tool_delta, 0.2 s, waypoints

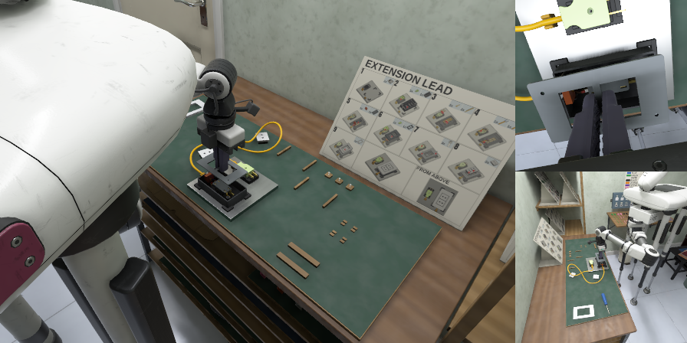R -74 534 645, -2 100 1, 72 2 -69, 5. Base. Camera 636, 2 65 76, 100 -2 0

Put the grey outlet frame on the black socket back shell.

R494506522499499501495 B500500500
